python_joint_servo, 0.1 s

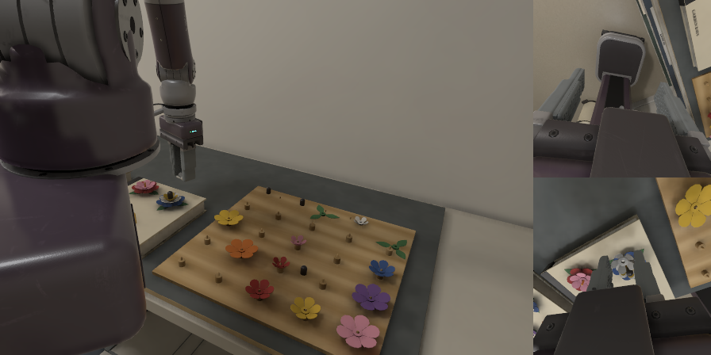R joints 21 46 28 80 0 26 48, 456 -342 114, -1 0 -100, -94 -35 1, 31. L joints -29 18 12 119 0 30 29, 349 29 276, 0 0 -100, 0 -100 0, 94. Torso joints 843. Base. Camera -285 -218 469, 82 -36 -44, -39 -92 4
right.servo_j([0.368, 0.801, 0.489, 1.403, -0.003, 0.454, 0.844])
right.gripper.move(0.031)
left.servo_j([-0.506, 0.323, 0.215, 2.072, -0.004, 0.532, 0.510])
left.gripper.move(0.094)
torso.move(0.843)
base.move(0.000, 0.000, 0.000)

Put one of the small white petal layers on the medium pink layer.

right.servo_j([0.257, 0.864, 0.453, 1.328, 0.000, 0.504, 0.952])
right.gripper.move(0.030)
left.servo_j([-0.506, 0.323, 0.215, 2.072, -0.003, 0.532, 0.508])
